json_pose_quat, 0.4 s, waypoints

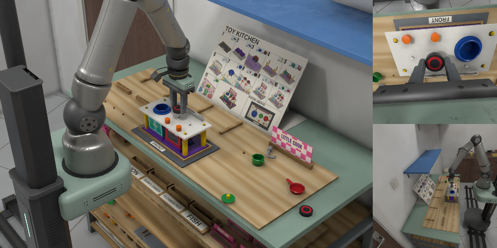R 416 53 153, 0 0 -100, -3 100 0, 39. Base. Camera -540 -1154 1094, 53 65 -55, 77 -64 0
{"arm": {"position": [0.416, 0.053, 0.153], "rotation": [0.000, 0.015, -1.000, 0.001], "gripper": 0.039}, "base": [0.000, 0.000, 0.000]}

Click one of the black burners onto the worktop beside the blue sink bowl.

{"arm": {"position": [0.418, 0.056, 0.139], "rotation": [-0.001, 0.008, -1.000, 0.000], "gripper": 0.029}}
